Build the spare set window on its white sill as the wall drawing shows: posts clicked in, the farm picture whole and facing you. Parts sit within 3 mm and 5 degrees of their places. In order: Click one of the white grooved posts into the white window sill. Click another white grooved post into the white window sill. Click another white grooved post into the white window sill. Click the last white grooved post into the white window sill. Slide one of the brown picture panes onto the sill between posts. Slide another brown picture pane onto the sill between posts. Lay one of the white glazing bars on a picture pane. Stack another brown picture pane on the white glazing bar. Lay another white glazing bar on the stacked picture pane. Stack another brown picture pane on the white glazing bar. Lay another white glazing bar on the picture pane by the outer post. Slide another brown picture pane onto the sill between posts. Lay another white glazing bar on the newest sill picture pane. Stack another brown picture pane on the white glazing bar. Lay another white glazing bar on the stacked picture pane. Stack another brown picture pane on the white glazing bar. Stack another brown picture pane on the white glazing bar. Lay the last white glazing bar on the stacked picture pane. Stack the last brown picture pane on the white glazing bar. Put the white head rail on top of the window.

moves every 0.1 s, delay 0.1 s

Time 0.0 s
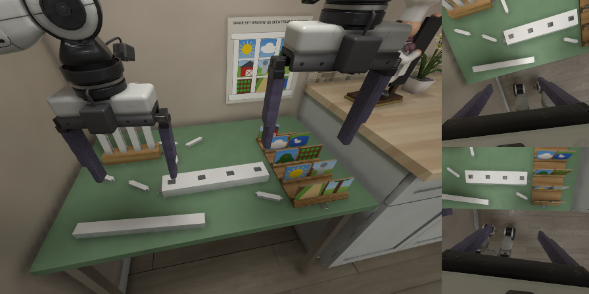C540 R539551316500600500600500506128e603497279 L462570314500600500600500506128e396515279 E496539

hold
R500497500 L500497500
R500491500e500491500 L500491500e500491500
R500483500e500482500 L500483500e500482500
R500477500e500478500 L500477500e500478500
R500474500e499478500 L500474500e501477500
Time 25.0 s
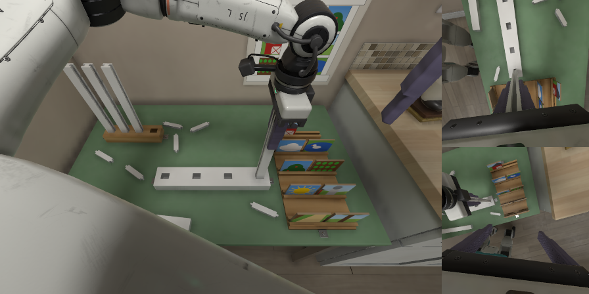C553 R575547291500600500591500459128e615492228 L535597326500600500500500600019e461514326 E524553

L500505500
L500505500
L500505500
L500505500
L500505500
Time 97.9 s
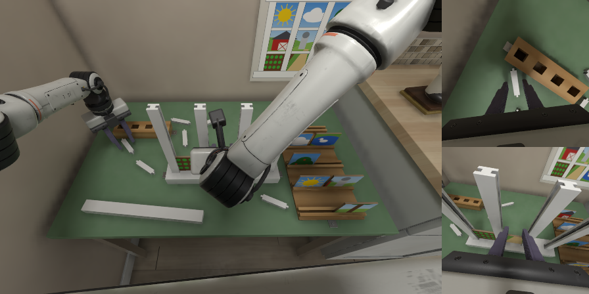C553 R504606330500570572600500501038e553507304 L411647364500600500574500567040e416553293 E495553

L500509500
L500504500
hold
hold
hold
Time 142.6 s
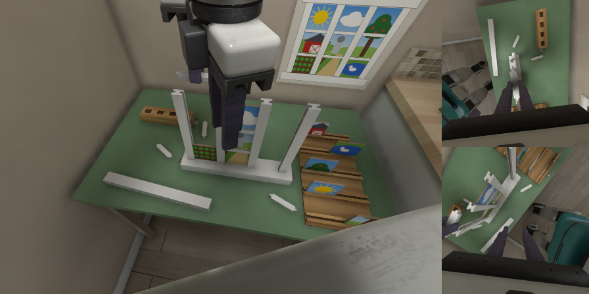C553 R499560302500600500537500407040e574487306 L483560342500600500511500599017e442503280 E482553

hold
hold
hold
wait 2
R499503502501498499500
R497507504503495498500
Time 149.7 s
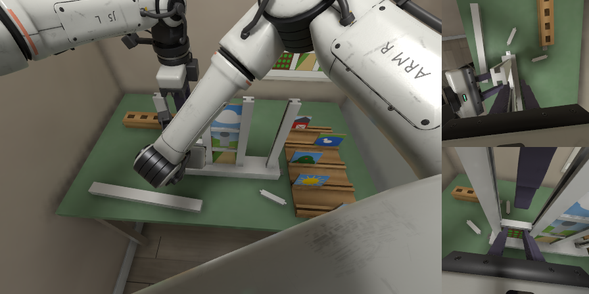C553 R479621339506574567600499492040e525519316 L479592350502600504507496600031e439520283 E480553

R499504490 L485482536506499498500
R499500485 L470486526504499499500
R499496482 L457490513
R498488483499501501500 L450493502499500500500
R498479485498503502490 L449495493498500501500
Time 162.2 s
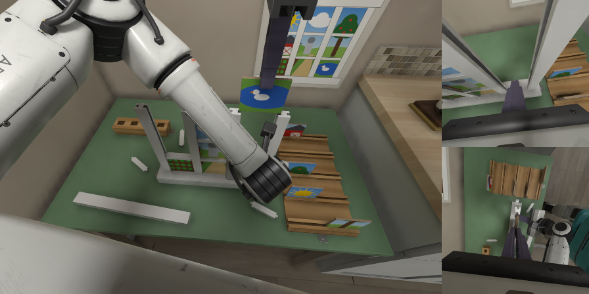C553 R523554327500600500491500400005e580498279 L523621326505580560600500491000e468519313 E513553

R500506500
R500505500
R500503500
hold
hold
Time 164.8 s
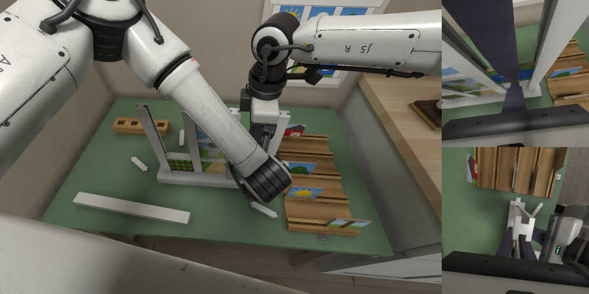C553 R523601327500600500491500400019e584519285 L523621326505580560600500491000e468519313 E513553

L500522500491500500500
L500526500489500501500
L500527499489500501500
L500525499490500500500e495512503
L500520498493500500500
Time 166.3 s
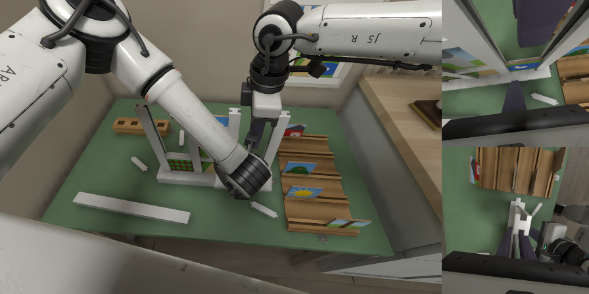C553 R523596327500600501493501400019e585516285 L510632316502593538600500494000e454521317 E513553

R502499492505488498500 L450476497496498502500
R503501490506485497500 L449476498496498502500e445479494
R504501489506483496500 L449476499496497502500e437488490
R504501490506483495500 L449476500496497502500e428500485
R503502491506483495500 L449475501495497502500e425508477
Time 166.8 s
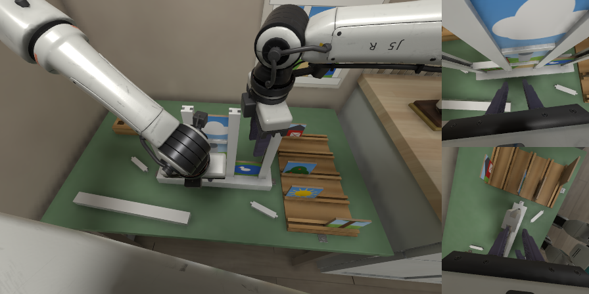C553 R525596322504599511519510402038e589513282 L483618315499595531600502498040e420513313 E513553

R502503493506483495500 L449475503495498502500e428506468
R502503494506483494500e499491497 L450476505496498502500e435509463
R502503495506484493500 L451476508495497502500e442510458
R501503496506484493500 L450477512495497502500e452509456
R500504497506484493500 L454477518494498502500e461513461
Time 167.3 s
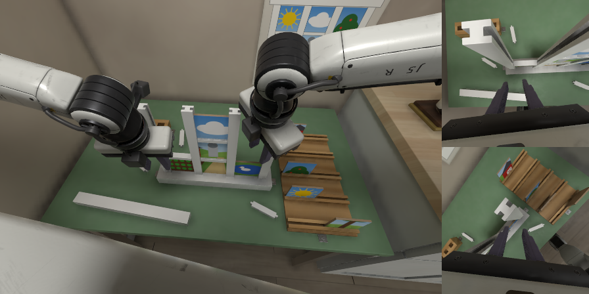C553 R526597319509596525551517416038e588509281 L456605318496597522600503502040e385518291 E513553

R500504497506484492500 L458478524493497501500e474515471
R500505498506483492500 L466484535493497501500
R500505499505483492500 L476490544493497500500
R499505499505484492500 L491498549493498499500
R499505499506484493500 L503506551494498499500
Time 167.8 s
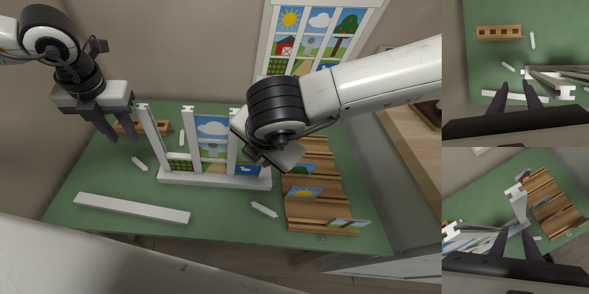C553 R526600318513591540577516438038e585507282 L438596336496600509600503506040e381521288 E513553

R498506499506484493500 L511516550496499499500e534494536
R498507499506484492500 L517523546497500499500
R497506500506483492500 L519531541497500499500
R497506501506483493500 L521537536498500498500
R496507501505484493500 L523541530
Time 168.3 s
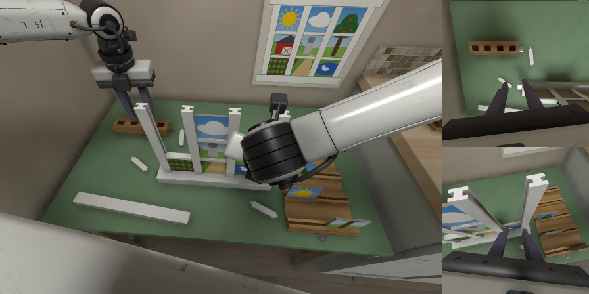C553 R525603317511584554594509467038e581507283 L446608360499600499600502507040e401523307 E513553

R495507502505485493500 L524544525
R496506502505488494500 L526546520501500500500
R497505502504491496500 L527545516
R498502505504494498500 L525539512502500499500
R499500508505498499500 L520532508
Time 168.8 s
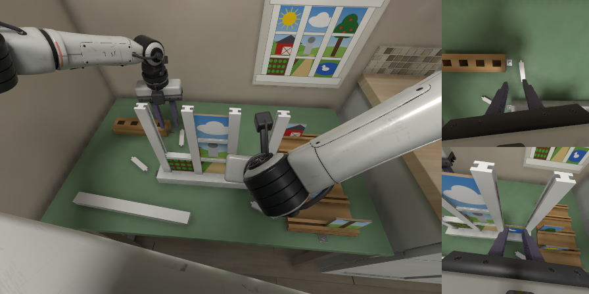C553 R523606319506578563600500490038e577508284 L459631371500600498600501507040e420537316 E513553

R500499511506500499500 L511522505
R501499512506500499500 L504514502
R501499510505500500500 L501507501
R501498508505500500500 L501502500501500500500
hold
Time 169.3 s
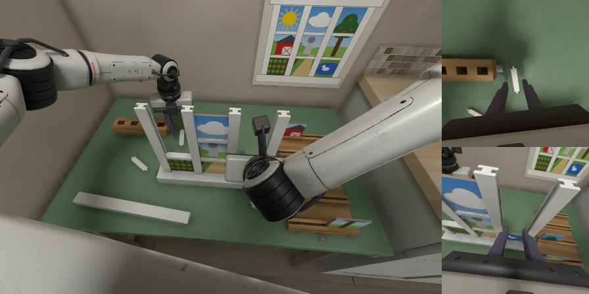C553 R523606324506571570600500492038e575510285 L463640373500600500600500507040e425542317 E513553

hold
hold
L500506500e504500501
L500512501
L500517501
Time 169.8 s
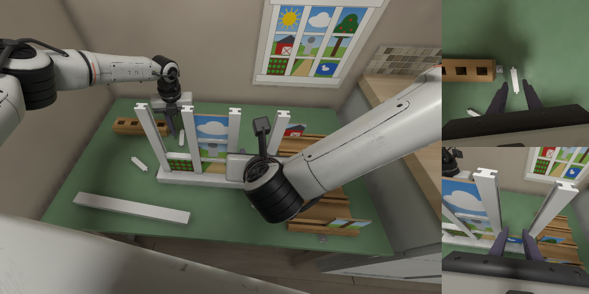C553 R523606325506569572600500491038e575510286 L463642373500600500600500507040e426542317 E513553

L500519500500500500460
L500515500
L501509500
L500504501
hold
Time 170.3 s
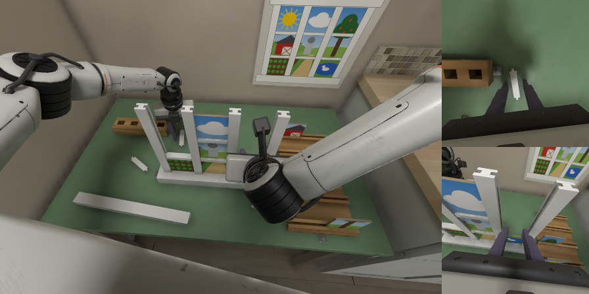C553 R523606325506569572600500491038e575510285 L464649373500600500600500507036e428547317 E513553

hold
hold
hold
hold
L500494500
L501487500500499500500
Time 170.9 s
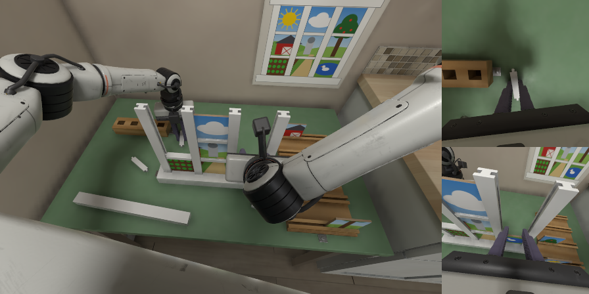C553 R523606325506569572600500491038e575510285 L463648373500600500600500507017e428546317 E513553

L505479499500496500500
L509472499500492500500
L513462499500489500500
L516453499499486500500
L518449497499485500500
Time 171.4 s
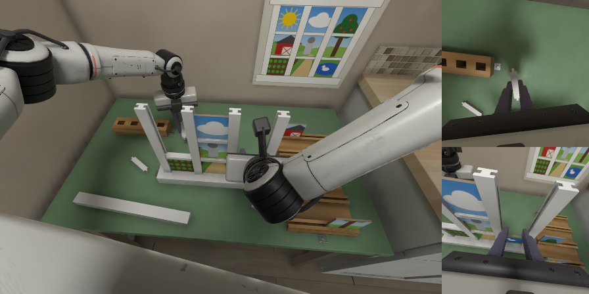C553 R523606325506569572600500491038e575510285 L469630373500600500597500524017e426536317 E513553

L520449496500485500500
L521451494500484500500e506470499
L522452491499484500500
L523453487499484500500
R500500501 L525455484499484500500
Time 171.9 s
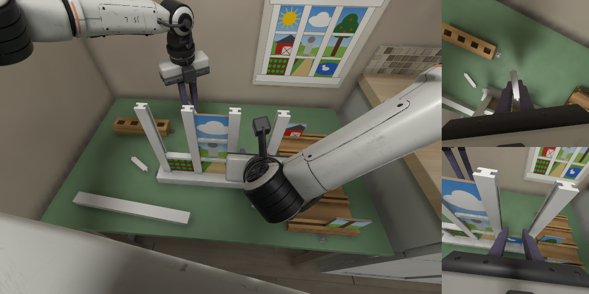C553 R523605325506569572600500491038e575510285 L481603369500600500586500552017e428520316 E513553

L526457482500484500500
L527459479500484500500
L529462475499484500500
L529464472499484499500
L530466471500484500500e513476492
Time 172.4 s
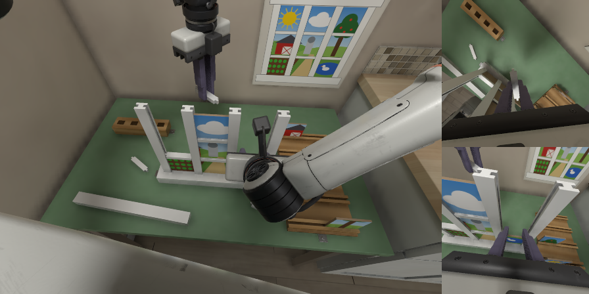C553 R523606325506569572600500491038e575510285 L496581356500600500566500575017e434507314 E513553

L531468469500484500500e516475491
L531469468499485500500
L531470468499484499500
L531473468499483499500
L530478468500482500500
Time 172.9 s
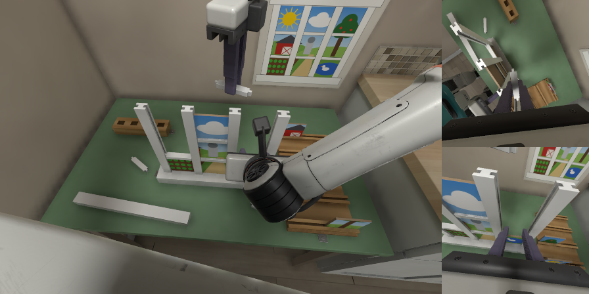C553 R523606325506569572600500491038e575510285 L513564339500600500540500592017e443495309 E513553

L527488471500482500500
L523499476500482500500
L516511485499485499500
L508519492499488499500e506500500
L503518497500493500500
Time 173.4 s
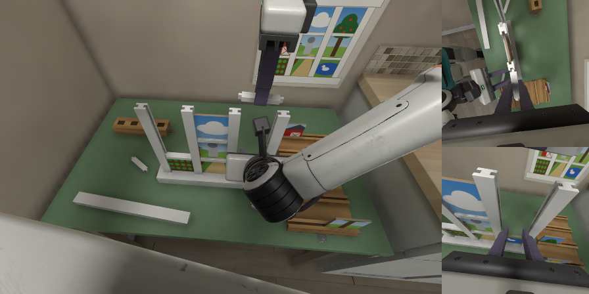C553 R523606325506569572600500491038e575510285 L523565328500600500510500599017e451492306 E513553

L501512499
L500507500
L500502500500500499500
hold
L500499500
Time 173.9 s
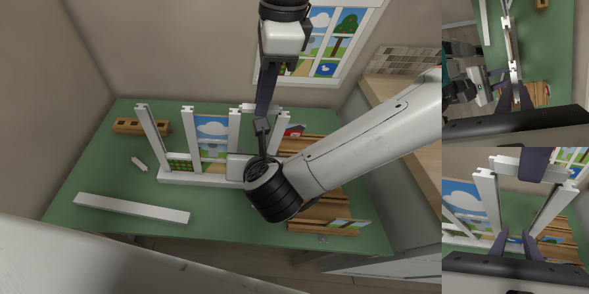C553 R523606325506569572600500491038e575510285 L523569327500600500508500600017e451492306 E513553

hold
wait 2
L500501500
L499502500
L499504500
L500505500
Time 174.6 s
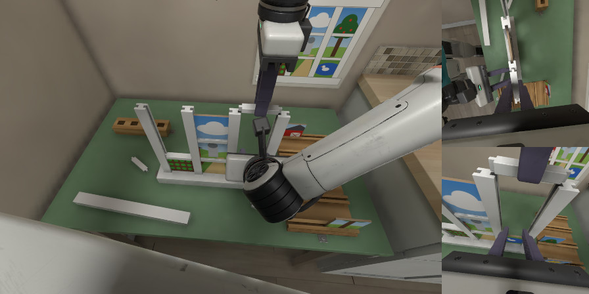C553 R523606325506569572600500491038e575510286 L523570327500600500508500600017e451493306 E513553

L500506500
L500505500
hold
hold
hold
L500506500
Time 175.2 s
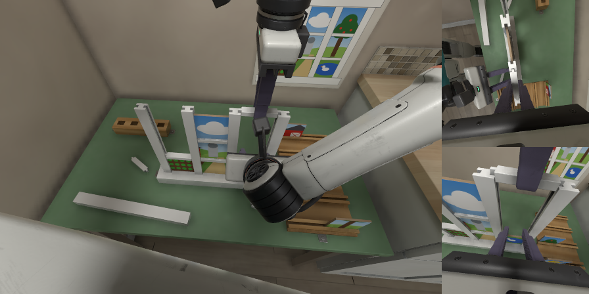C553 R523606325506569572600500491038e575510285 L523572327500600500508500600017e451493307 E513553

L500515500
L500528500
L500538500
L500544500
L501544500500500500500
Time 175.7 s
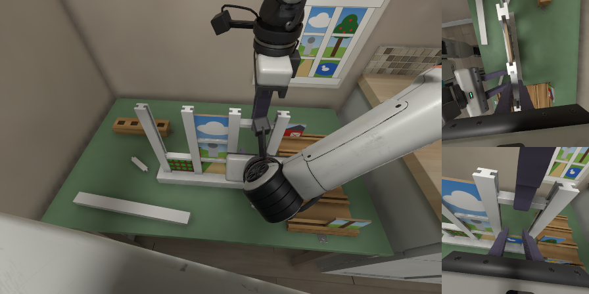C553 R523606325506569572600500491038e575510285 L523585327500600500508500600017e452500310 E513553

L501537500
L500527500500500500514e505510503
L500516500e503505501
L500510500e501503501
hold
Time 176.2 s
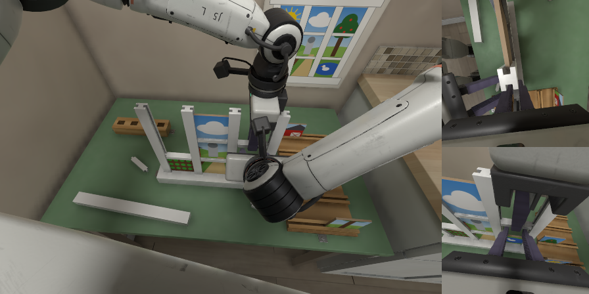C553 R523606325506569572600500491038e575510285 L523601327500600500508500600017e455506313 E513553

hold
hold
hold
hold
R500508500499500500500 L500493500
R500517500498500500500 L500487501
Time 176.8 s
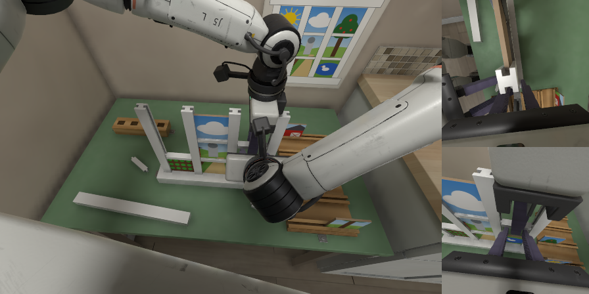C553 R523607325506570571600500491038e575511286 L523601327500600500508500600031e455506312 E513553

R500525500496500500500 L500486504
R500530500495500500500 L501488510500501500509
R500527500 L501489522500503500500
R500520499498500501500 L499490534500505500500
R500511496 L487490539500507500500
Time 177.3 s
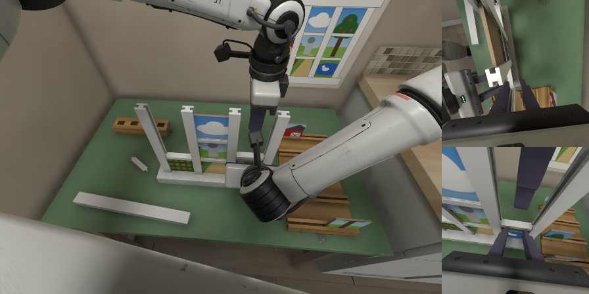C553 R523621325506574567600500491038e574520288 L523594337500600500513500599037e455506313 E513553

R499504492e496501501 L473490537500508500500
R498500486 L459492527500508499500
R499498484 L450495517500508499500
R502497485499502500500 L446497510501507500500
R506496488499504501492 L446500506501507500500e454494493
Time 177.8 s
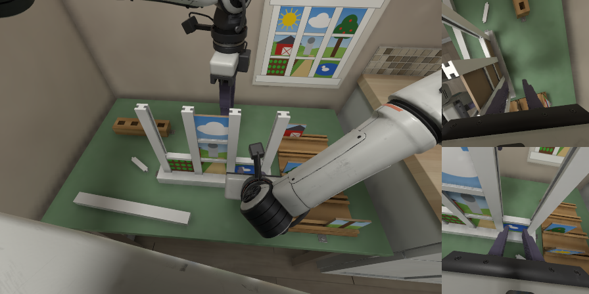C553 R523621318506575566600500490038e573521289 L501590350501600500527500596040e436507314 E513553

R514496490497508503500 L446502504500507500500
R522496490496512505500 L446504503500506500500
R527495490495515506500 L446507502500506500500
R529494489494517507500 L447510500500507500500
R529494489494517507500 L447513498500507499500
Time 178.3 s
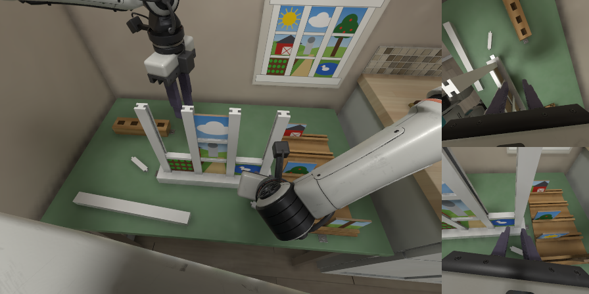C553 R535618312513581558594508467030e585518285 L471593352503600501540498592040e411508308 E513553

R529495489494517507500 L448515496500507499500
R529496488494517507500 L449519494499507500500
R529496488494517507500 L451522492499506500500
R529497488494517506500e529493481 L454526489500506500500
R529498488494517506500e527494479 L457530487500507500500e467525476
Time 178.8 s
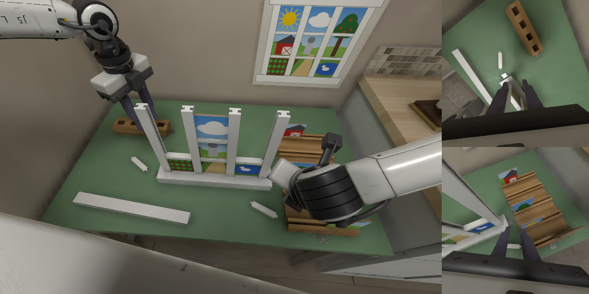C553 R551616306518588543577515438030e602515275 L444604348505600500551497586040e389517296 E513553

R528498487494517507500 L463536488500507500500e475527480
R528499487494517507500 L469542489500506501500e484521486
R528500487493517507500 L479547492500506502500e494521496
R528500487494517506500e530508470 L488549495500505503500e500520505
R528500487494517506500e531515467 L494544497500504503500
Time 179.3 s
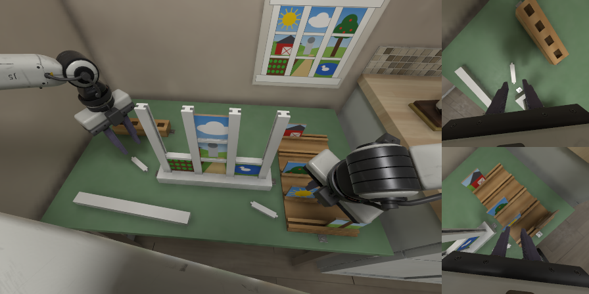C553 R566615298517595527551515415030e618516260 L429628343503600499561499579040e382530291 E513553

R528501487494517507500 L498536498501503503500
R528502487494517507500 L500524500501501502500
R526502487494517506500e520511468 L500514500
R525503488494517506500e518515468 L500506500
R524504488494516507500 L500502500
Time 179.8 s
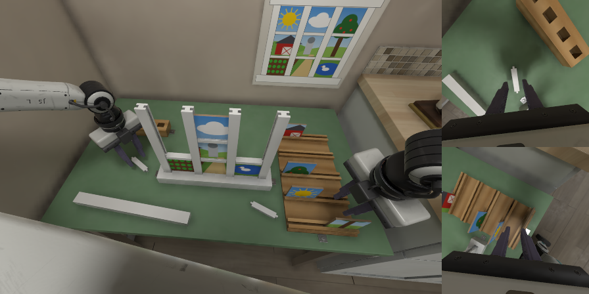C553 R581616291510599511519509402030e631523242 L429640342500600500563500578040e385534295 E513553

R522506489494516507500
R518507491494515506500
R512509494495512504500
R506510497497509503500
R502510498498505502500
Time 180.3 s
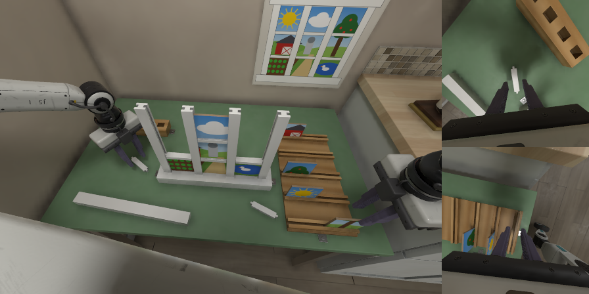C553 R589620287501600501493501400030e634527232 L429640342500600500563500578040e385534294 E513553

R501509499
R500506500
hold
hold
hold
R499505500
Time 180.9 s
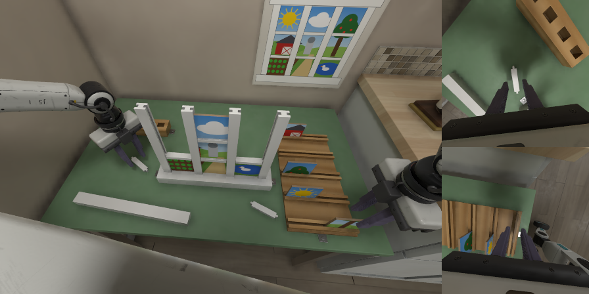C553 R589623287500600500492500400030e634528233 L429640342500600500563500578040e385534294 E513553

R499511500
R499516500
R500518500500501500470
R500515500
R500510500
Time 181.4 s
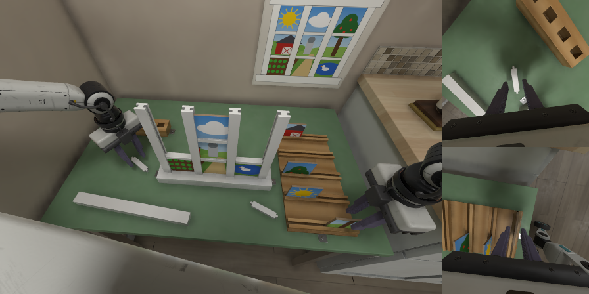C553 R589630287500600500491500400030e633531236 L429640342500600500563500578040e385534294 E513553

hold
hold
hold
R500500500
hold
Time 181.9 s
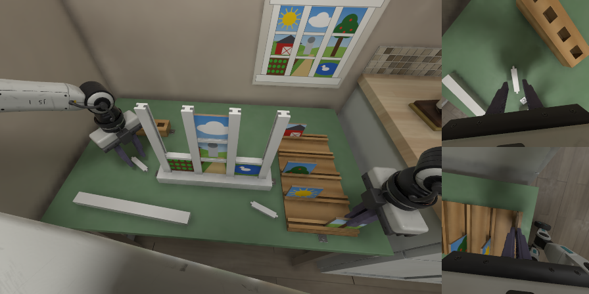C553 R589632287500600500491500400005e633531236 L429640342500600500563500578040e385534294 E513553

hold
R500492500
R500483500
R498469500
R497457502
R492450505
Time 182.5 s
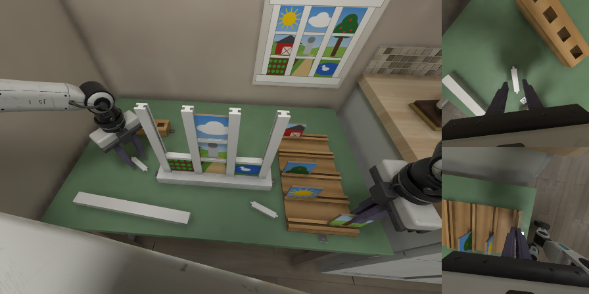C553 R588619287500600500491500400005e634528232 L429640342500600500563500578040e385534294 E513553

R487449508
R481451511
R476453514e489476522
R472456517e485472526
R469459520
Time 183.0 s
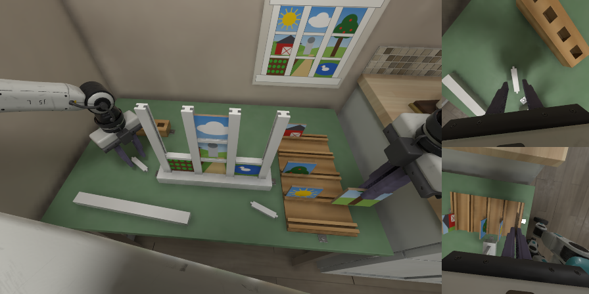C553 R577592294500600500491500400005e629516241 L429640343500600500563500578040e385534295 E513553

R467462521
R465463521
R465464521
R465464522
R464465523
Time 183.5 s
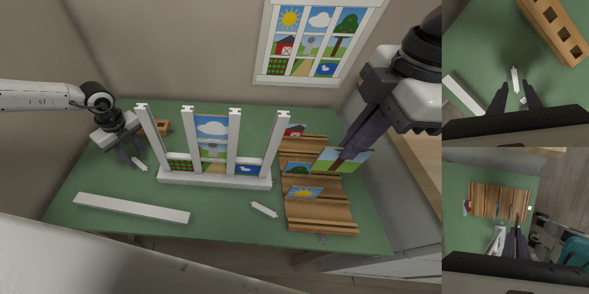C553 R558571306500600499491499400005e615504258 L429640342500600500563500578040e385534294 E513553

R464465522e466479523
R464465522e464479520
R464465522
R463467523
R463470524
